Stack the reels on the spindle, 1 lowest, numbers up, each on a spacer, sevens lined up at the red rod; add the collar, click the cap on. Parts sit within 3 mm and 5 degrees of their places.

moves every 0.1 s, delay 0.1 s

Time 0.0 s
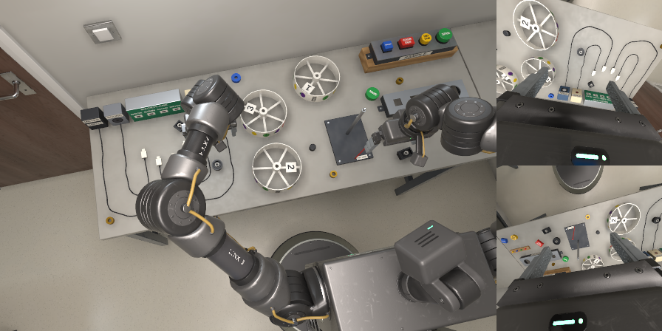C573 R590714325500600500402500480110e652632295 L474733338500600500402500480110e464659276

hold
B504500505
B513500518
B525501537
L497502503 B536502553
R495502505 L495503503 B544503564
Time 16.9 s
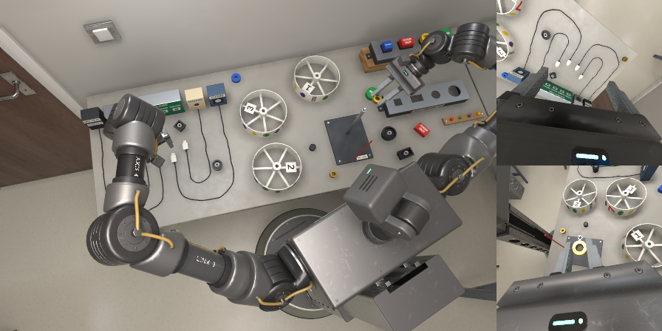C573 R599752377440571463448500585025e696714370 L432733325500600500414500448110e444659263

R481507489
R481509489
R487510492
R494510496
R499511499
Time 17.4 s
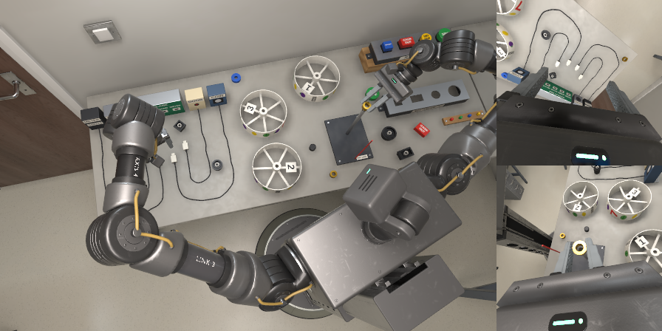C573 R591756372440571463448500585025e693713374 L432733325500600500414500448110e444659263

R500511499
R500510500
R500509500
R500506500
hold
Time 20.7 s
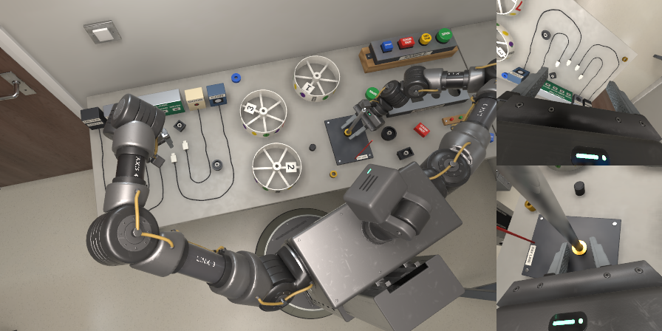C573 R591811372440571463448500585039e684728382 L432733325500600500414500448110e444659263

R512487508503499496500
R520476515506498492500
R524470520508497488500
R518470528510496484500
R506475535512495482485
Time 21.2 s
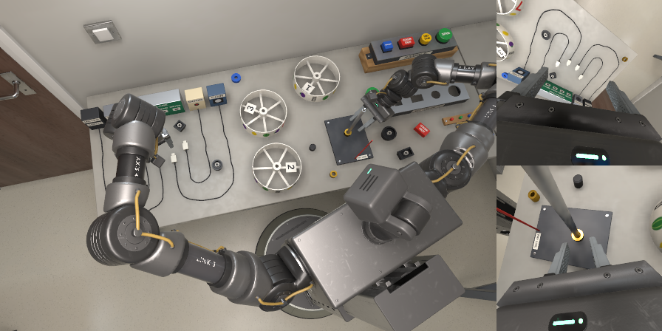C573 R599802378450580468446499584039e688724379 L432733325500600500414500448110e444659263

R490483542513494480500e454474536
R479490545514494479500e436471541
R470496545514495480500
R466500543515495481500
R466502539514495484500
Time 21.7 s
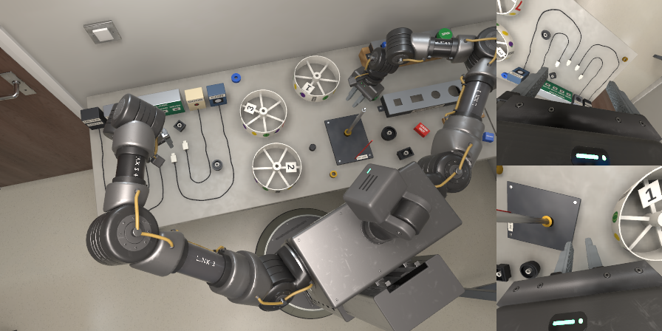C573 R592796398480597484438500579024e666712393 L432733325500600500414500448110e444659263

R468503535513496486500
R476503527510497489500e443485510
R483502518507498492500e458484505
R492500509e479488501
hold
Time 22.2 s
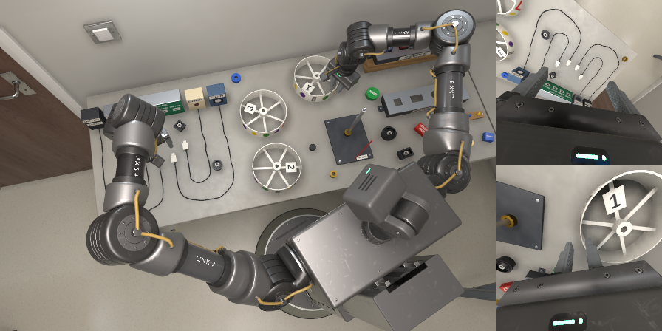C573 R580797412500600500434500575024e636705401 L432733325500600500414500448110e444659263

hold
hold
hold
hold
hold
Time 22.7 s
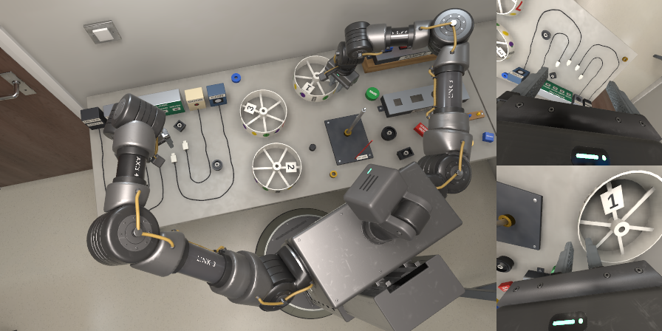C573 R579797412500600500434500575024e634704402 L432733325500600500414500448110e444659263

hold
hold
R500509500
R500518500
R500525500
R500524500
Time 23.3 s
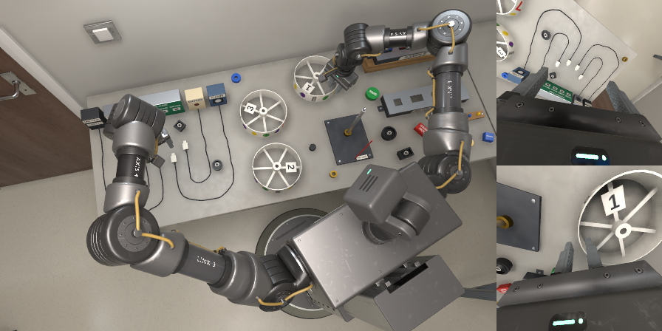C573 R579800412500600500434500575024e634706402 L432733325500600500414500448110e444659263

R500519500
R500512500
R500506500
hold
hold
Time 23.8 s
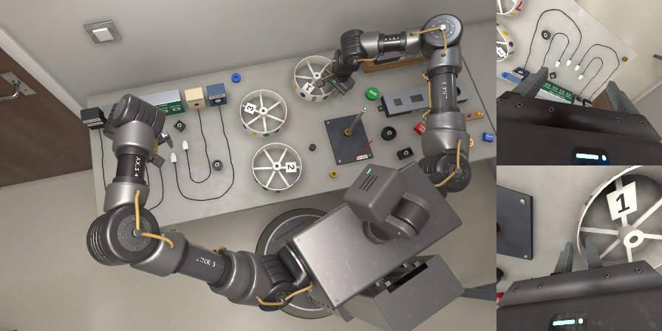C573 R579808412500600500434500575024e633711403 L432733325500600500414500448110e444659263

R500500500500500500476
hold
hold
hold
hold
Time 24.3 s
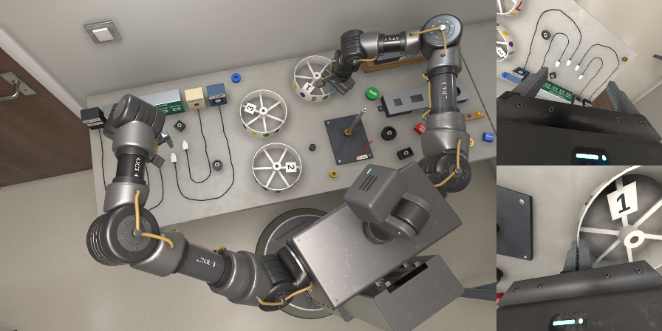C573 R579808412500600500434500575002e632711403 L432733325500600500414500448110e444659263

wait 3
R500490500500504500500
R500479500500510500500
R500463499500518500500
R500452497500524500500e507472495
R499448494500528500500e505462492
